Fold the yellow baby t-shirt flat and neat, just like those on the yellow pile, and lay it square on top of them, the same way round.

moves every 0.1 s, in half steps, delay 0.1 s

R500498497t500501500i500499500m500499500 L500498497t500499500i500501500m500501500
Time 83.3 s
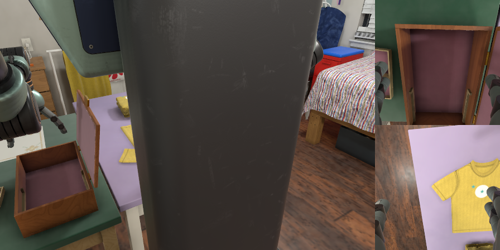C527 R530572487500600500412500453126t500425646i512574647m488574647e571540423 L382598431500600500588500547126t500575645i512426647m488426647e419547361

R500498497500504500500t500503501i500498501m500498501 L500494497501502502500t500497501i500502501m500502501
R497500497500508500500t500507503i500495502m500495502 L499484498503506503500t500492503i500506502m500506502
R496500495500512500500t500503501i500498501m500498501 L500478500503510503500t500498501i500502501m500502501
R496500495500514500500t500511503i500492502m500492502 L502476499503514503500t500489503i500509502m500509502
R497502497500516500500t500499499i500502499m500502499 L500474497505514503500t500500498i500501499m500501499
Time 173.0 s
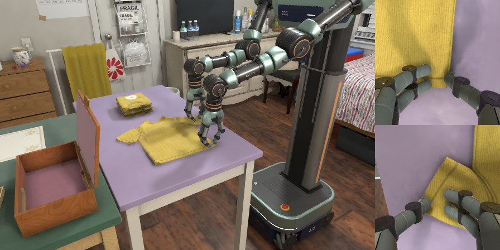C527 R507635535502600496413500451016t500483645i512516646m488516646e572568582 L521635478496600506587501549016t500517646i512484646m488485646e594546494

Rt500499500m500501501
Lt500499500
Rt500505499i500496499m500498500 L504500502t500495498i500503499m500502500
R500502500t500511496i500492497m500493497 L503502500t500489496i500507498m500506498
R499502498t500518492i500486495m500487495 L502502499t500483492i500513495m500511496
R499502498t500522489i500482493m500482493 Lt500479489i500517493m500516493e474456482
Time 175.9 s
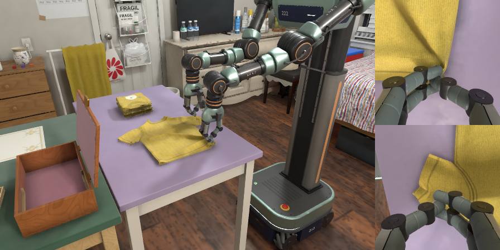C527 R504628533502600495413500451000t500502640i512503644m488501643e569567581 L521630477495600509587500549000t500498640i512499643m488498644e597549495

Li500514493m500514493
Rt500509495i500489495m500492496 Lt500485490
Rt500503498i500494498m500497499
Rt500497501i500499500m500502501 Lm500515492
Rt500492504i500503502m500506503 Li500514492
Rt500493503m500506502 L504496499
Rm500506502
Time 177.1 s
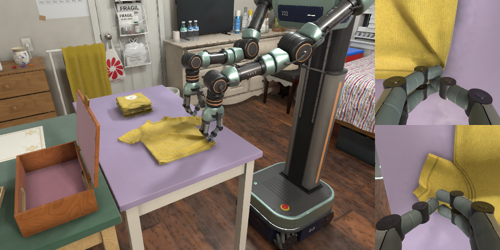C527 R504628533502600495413500451000t500495643i512505645m488506645e569567581 L521630477495600509587500549000t500498641i512499644m488498644e597549495

R504500499t500493502i500506501m500506501
R505500496t500490503i500509502m500508502
R503500497t500488502i500510501m500510501
R503500497t500492501m500507501
R503502497t500494500i500507500m500506500
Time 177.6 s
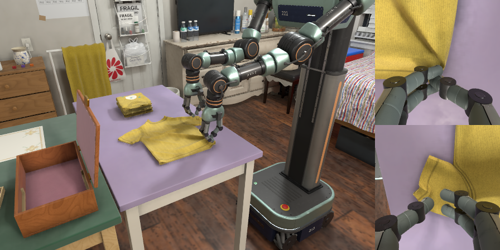C527 R505629532503600495413500451013t500484645i512514647m488514646e570567580 L521630477495600509587500549000t500498641i512499644m488498644e597549495

hold
R504500499t500495500i500506500m500505500
R503500497
R503500497t500495500i500505500m500506500
R503500497m500504500
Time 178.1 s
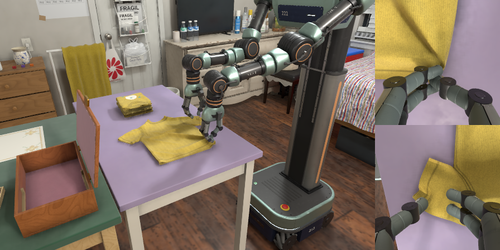C527 R505629532503600495413500451026t500478645i512521647m488521647e570567580 L521630477495600509587500549000t500498641i512499644m488498644e597549495

R504502499t500495500i500505500m500505500
R504502499
R504502499
R502508499
R502512499m500501500
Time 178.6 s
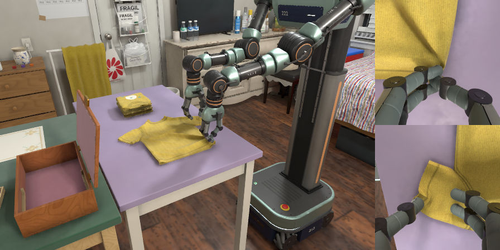C527 R506631531503600495413500451036t500473645i512526647m488526647e570566579 L521630477495600509587500549000t500498641i512499644m488498644e597549495

R501514502501500502500
R503514500
R503514500503500500500
R503512500
hold
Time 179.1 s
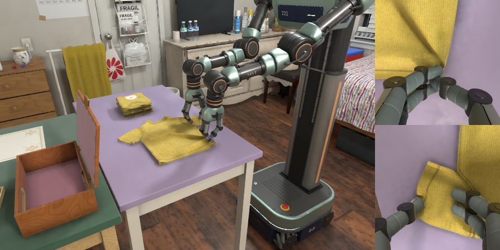C527 R505635531502600497413500451036t500473645i512526647m488525646e569566579 L521630477495600509587500549000t500498641i512499644m488498644e597549495

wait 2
Rt500502500i500499500m500499500
R501502502t500504499i500496499m500497499
R500502500t500514496i500489497m500489497
Rt500523491i500481494m500482494
R500502500t500524490i500480493m500480494
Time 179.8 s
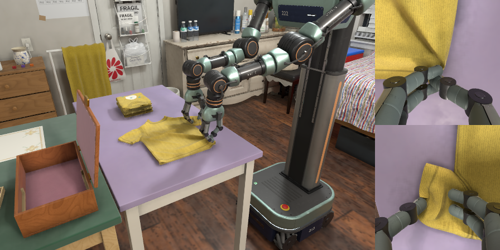C527 R505635530502600497413500451015t500485642i512516644m488517644e568565578 L521630477495600509587500549000t500498641i512499644m488498644e597549495

Rt500518492i500484495m500484495
R500496500t500510497i500490497m500490498
R500496500t500507499i500493499m500492499
Rt500506499
R500498500t500507498i500492498m500491498
